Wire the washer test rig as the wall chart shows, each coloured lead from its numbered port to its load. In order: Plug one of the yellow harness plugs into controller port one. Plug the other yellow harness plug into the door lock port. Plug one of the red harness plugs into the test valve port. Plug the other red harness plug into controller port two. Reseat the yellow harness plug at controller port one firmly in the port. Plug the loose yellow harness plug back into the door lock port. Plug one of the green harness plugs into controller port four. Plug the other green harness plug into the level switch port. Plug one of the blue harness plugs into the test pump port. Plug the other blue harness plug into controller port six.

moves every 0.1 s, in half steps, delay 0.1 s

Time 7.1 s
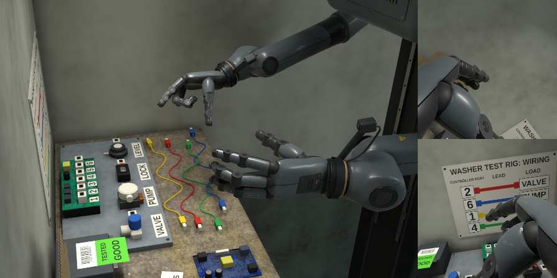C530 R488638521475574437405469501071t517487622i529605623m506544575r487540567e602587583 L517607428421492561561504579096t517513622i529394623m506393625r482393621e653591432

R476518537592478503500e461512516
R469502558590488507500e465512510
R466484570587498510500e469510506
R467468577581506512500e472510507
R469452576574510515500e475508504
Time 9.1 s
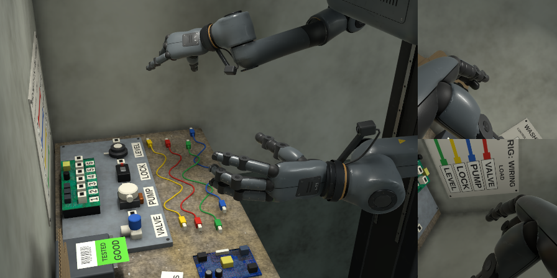C530 R478625562469570564405481475071t517487622i529605623m506544575r487540567e592594584 L517610428421492561561504579096t517513622i529394623m506393625r482393621e653593432

R500546500e500540500 L500546500e499540498
R500550500e502540499 L500548500e499542498
R500546500e502542499 L500546500e497542500
R500542500e500542500 L500542500e500542500
R500540500e500542500 L500540500e500542500
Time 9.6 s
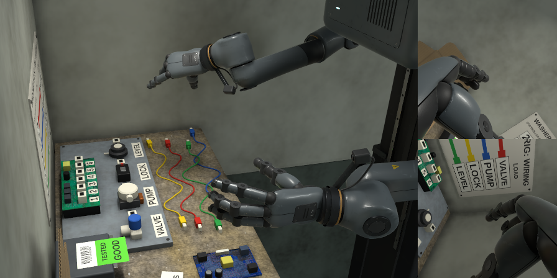C530 R478638562469570564405480475071t517487622i529605623m506544575r487540567e592605584 L517623428421492561561504579096t517513622i529394623m506393625r482393621e653605432

R500540500e500540500 L500540500e500540500
R500540500e500538500 L500540500e500540500
R500540500e500538500 L500540500e500540500
R500538500e500540500 L500538500e500540500
R500538500e500540500 L500538500e500540500
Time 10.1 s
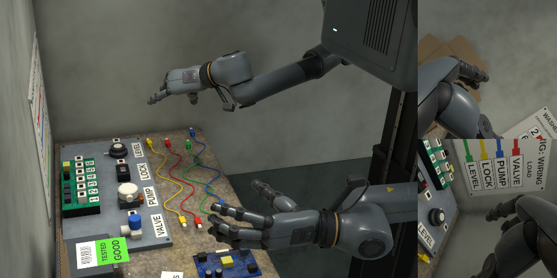C530 R478649562469570564405481475071t517487622i529605623m506544575r487540567e592616584 L517634428421492561561504579096t517513622i529394623m506393625r482393621e653616432

R500538500e500540500 L500538500e500540500
R500540500e500540500 L500540500e500540500
R500538500e500540500 L500538500e500540500
R500530500e500540503 L500532500e503538500
R500518500e500530503 L502520499e504530502
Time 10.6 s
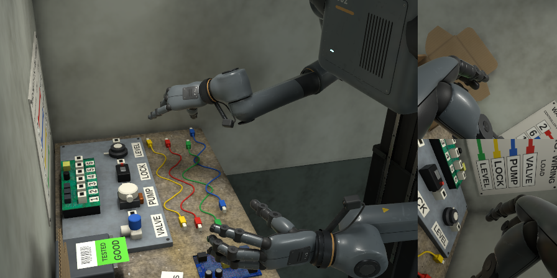C530 R478660562469570564405481475071t517487622i529605623m506544575r487540567e592628584 L517645428421492561561504579096t517513622i529394623m506393625r482393621e653627432

Re500514500
hold
hold
R500502500
L498500501
R497500505t500504501i499491501
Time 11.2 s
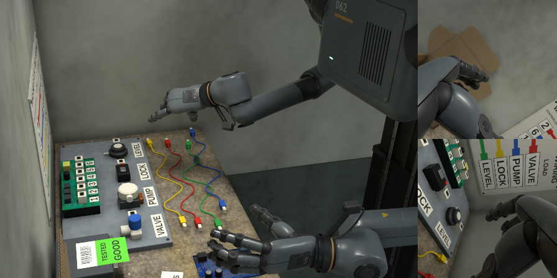C530 R478660562469570564405481475071t517487622i529605623m506544575r487540567e592629584 L517645428421493561561504579096t517513622i529394623m506393625r482393621e653629432

R487496518t500509502i499486502
R472492535t500511501i499484501
R454496555t500512500i499487500
R445508566t500512500i499489500
R449528564t500513500i499488500
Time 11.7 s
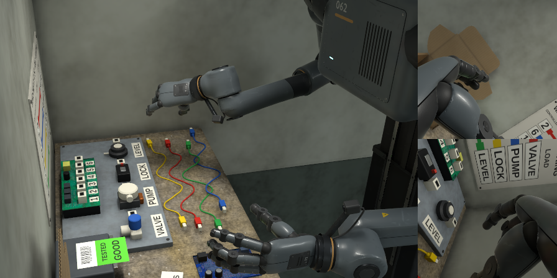C530 R469660574469570564405481475046t517502623i527585625m506544575r487540567e587629588 L517645428421492561561504579096t517513622i529394623m506393625r482393621e653629432

R458544554t500514500i499488500
R470558539t500512500i499488500e478504505
R480568526t500510500i499489500e482506497
R485572520t500508500i500495500e486510488
R487570516500500500500t500508500i500496500e486512486
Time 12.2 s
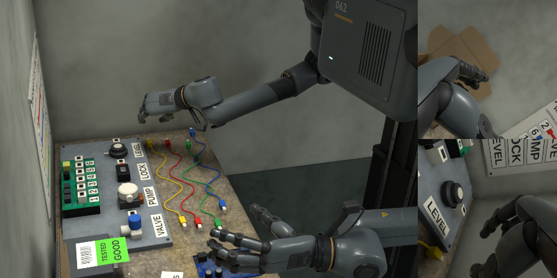C530 R460676584469570564405481475021t517519624i525568625m506544575r487540567e581631588 L517645428421493561561504579096t517513622i529394623m506393625r482393621e653629432

R492558512t500502500
R493540508t500508499i499487497m500500498r500500499
R498520504t500501500i500499500m500501500r500501500
Rt500503499i500497499m500501500r500501500
Rt500501500i501506501m500500501r500500501
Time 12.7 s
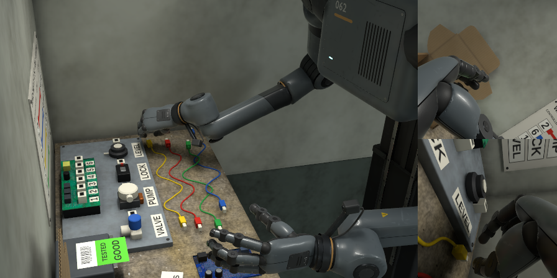C530 R459686586469570565405481475012t517525623i525563624m506544574r487541566e579633585 L517645428421493561561504579096t517513622i529394623m506393625r482393621e653629432

hold
R500504500
R501514502
R503524500
R501528502
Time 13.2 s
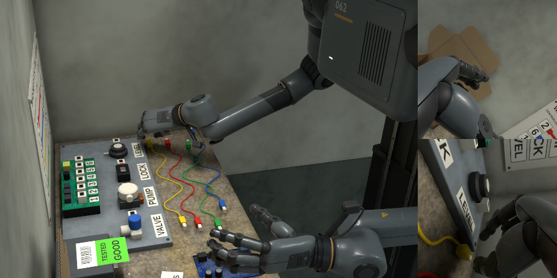C530 R459689586469570565405481475012t517526623i525566625m506544575r487540567e578633584 L517645428421493561561504579096t517513622i529394623m506393625r482393621e653629432

R501526502
R500522503
R501522504
Ri500501501
hold
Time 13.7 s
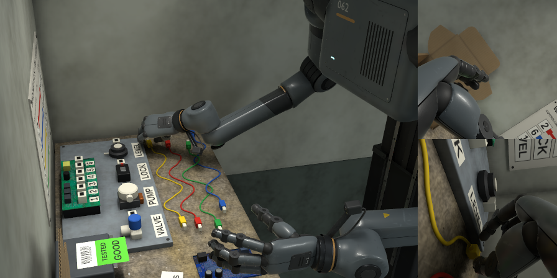C530 R459691586468569565405479475012t517526623i525566624m506544575r487540567e578634583 L518645428421492561561504579096t517513622i529394623m506393625r482393621e653629432

Ri500501501
hold
Rt500503501i500499501
R501518504t500504501i500497501
R501514504501502494500
Rt500506500i500495500
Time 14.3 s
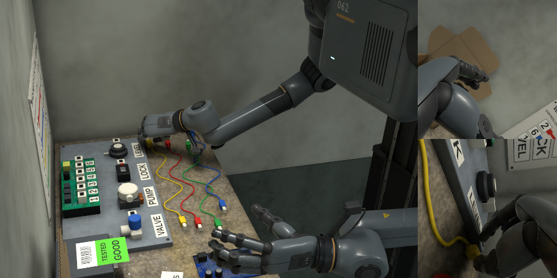C530 R459691586468569565405479475008t517529624i525564625m506544575r487540567e578634583 L517645428421492561561504579096t517513622i529394623m506393625r482393621e653629432

Rt499506500i499494500
R503516508t499506500i499493500
Rt499506499i499493499
Rt500506500i499491499
Rt500505500i499489499
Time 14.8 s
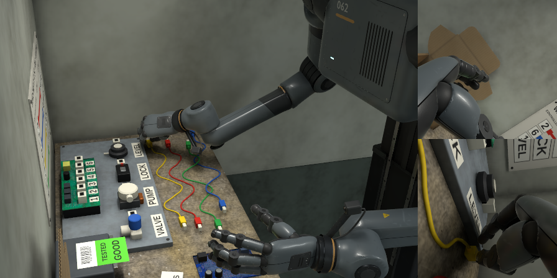C530 R458691585468569565405479475000t516538624i525561626m506544575r487540567e578634583 L517645427421492561561504579096t517513622i529394623m506393625r482393621e653629432

Rt500504500
Rt501505498i499488496r500500499
Rt501510497i498483495m500500498r500500497
Rt504520492i498476489m500500497
Rt503514495i498483492r500500497
